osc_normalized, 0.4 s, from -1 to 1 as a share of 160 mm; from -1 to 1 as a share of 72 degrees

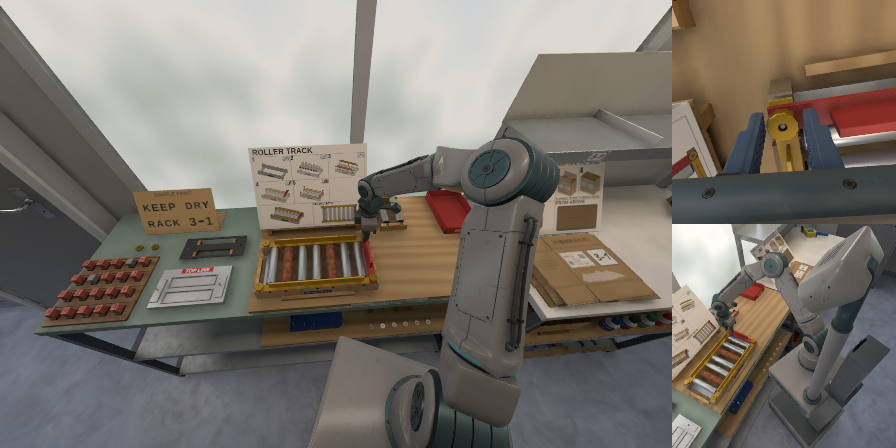R 526 234 94, 0 0 -100, -95 -32 0, 32. Base. Head 18 48. Camera -1 174 732, 64 21 -74, 31 -95 0

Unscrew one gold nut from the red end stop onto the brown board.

[0.003, 0.001, 0.005, -0.004, 0.001, -0.665, 0.42, 0.000, 0.000, 0.000, 0.000, 0.000]
